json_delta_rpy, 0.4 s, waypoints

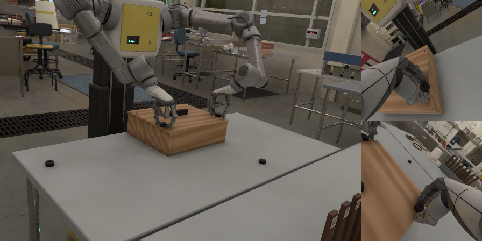R 551 -160 126, 2 0 -100, 93 36 2, 35, tips 14 25 134, 25 76 136, 7 76 136, -11 44 71. L 550 163 127, -3 0 -100, 93 36 -3, 34, tips 14 -25 134, 26 -76 136, 7 -76 136, -10 -43 71. Base. Camera 1502 -966 529, -69 65 -30, 66 75 10

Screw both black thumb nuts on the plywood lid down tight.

{"right": {"position": {"x": 0.4, "y": -1.6, "z": 0.3}, "rotation": {"roll": 0.6, "pitch": 0.1, "yaw": 52.3}, "thumb": {"thumb_x": -0.3, "thumb_y": -0.5, "thumb_z": 0.0}, "index": {"index_x": 0.6, "index_y": 0.6, "index_z": 0.1}, "middle": {"middle_x": 0.0, "middle_y": 0.3, "middle_z": 0.1}, "ring": {"ring_x": 0.0, "ring_y": -0.3, "ring_z": -0.5}}, "left": {"position": {"x": -1.6, "y": 1.3, "z": -0.1}, "rotation": {"roll": -0.5, "pitch": -0.1, "yaw": 52.0}, "thumb": {"thumb_x": -0.4, "thumb_y": 0.5, "thumb_z": 0.1}, "index": {"index_x": 0.0, "index_y": -0.1, "index_z": 0.0}, "middle": {"middle_x": 0.0, "middle_y": 0.7, "middle_z": 0.0}, "ring": {"ring_x": 0.0, "ring_y": -0.2, "ring_z": -0.3}}, "base": {"forward": -0.1, "left": 0.0, "turn_left": 0.0}}
